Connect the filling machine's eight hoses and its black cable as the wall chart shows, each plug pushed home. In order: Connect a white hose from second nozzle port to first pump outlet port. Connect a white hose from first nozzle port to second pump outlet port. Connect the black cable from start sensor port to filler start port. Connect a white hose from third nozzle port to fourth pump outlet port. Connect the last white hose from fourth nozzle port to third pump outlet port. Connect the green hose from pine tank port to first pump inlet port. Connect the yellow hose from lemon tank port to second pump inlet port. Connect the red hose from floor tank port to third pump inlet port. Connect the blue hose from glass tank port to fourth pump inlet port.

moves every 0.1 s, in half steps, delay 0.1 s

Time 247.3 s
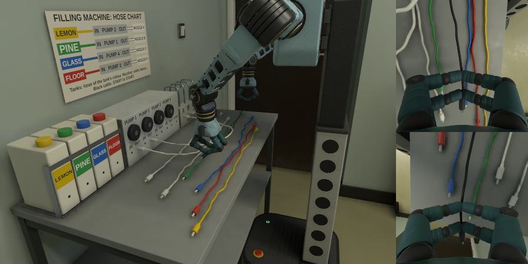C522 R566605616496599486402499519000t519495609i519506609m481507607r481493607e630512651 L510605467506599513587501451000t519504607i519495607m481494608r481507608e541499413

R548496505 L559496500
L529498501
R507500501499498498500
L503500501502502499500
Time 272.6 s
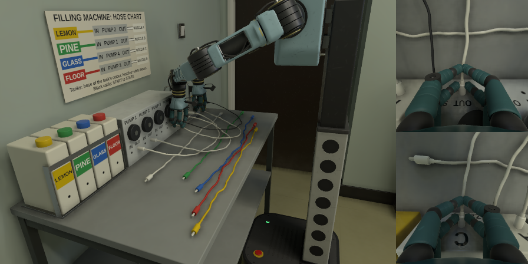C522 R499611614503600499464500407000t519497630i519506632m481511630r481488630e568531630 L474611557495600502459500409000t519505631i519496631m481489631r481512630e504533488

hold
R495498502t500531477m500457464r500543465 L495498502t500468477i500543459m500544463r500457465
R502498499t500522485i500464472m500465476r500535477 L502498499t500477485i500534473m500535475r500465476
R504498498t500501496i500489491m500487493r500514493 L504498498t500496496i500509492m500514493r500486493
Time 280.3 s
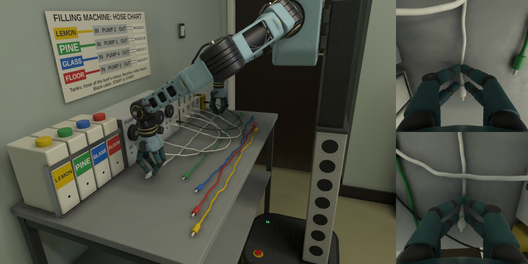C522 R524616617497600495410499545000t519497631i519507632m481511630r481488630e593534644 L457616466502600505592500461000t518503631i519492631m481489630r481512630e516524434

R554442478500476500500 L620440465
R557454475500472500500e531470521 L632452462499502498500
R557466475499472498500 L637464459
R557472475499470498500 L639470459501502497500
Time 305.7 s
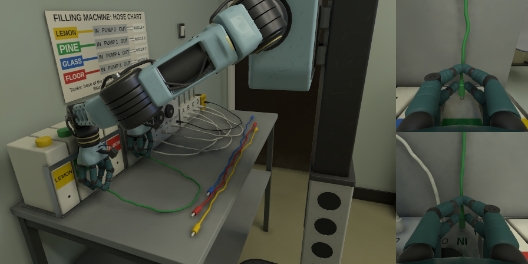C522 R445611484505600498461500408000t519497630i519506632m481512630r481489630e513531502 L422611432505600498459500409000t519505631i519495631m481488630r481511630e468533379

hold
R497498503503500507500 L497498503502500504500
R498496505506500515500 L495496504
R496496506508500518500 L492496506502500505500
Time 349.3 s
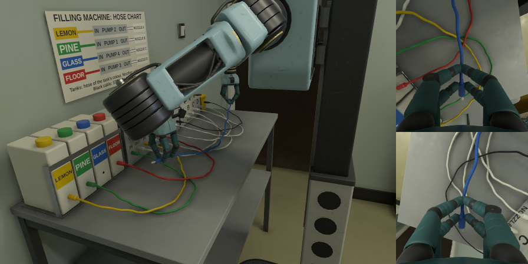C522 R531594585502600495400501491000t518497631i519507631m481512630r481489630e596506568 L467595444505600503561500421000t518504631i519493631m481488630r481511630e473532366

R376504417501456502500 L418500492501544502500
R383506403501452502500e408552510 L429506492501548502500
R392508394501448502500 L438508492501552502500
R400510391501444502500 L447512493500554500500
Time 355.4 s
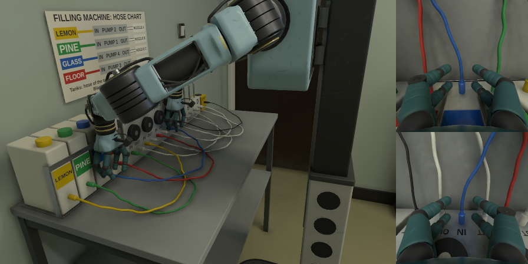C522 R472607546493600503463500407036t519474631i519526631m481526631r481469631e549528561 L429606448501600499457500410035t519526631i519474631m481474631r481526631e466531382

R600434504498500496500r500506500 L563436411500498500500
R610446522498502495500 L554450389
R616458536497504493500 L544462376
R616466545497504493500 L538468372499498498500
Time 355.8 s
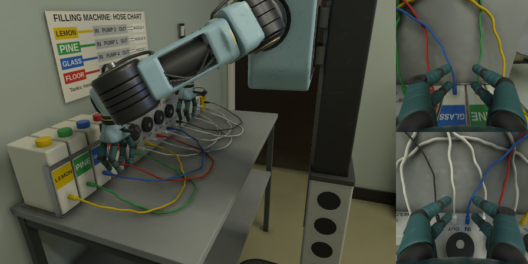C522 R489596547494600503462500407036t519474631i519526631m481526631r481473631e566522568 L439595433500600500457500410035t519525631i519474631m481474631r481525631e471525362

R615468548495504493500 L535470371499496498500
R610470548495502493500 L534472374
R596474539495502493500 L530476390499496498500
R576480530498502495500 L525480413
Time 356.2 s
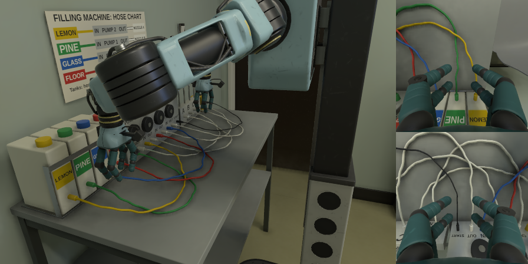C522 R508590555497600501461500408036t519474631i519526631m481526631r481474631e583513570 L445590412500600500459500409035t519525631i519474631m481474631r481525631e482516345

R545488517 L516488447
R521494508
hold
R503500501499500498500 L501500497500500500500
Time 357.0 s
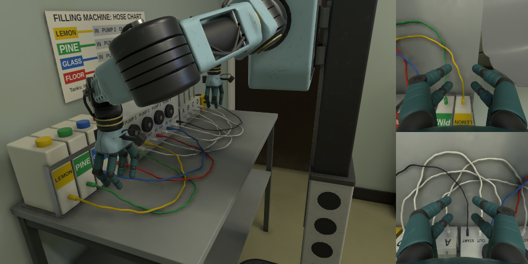C522 R516588558500600500460500408036t519474631i519526631m481526631r481474631e588511570 L447589403500600500460500408035t519525631i519474631m481474631r481525631e487512340

hold
hold
hold
hold
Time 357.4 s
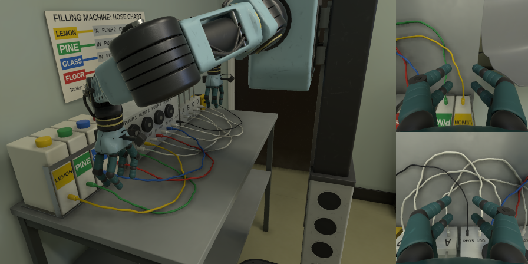C522 R516589558500600500460500408036t519474631i519526631m481526631r481474631e588511570 L447589403500600500460500408035t519525631i519474631m481474631r481525631e486512340

hold
hold
hold
hold
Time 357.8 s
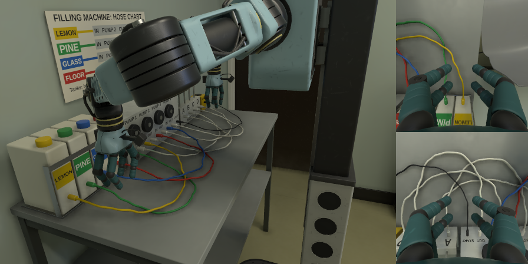C522 R516588558500600500460500408036t519474631i519526631m481526631r481474631e588511570 L447589403500600500460500408035t519525631i519474631m481474631r481525631e486512340

hold
hold
hold
hold
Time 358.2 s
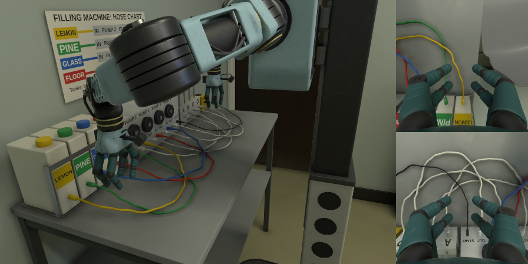C522 R516588558500600500460500408036t519474631i519526631m481526631r481474631e588511570 L447589403500600500460500408035t519525631i519474631m481474631r481525631e486512340

done
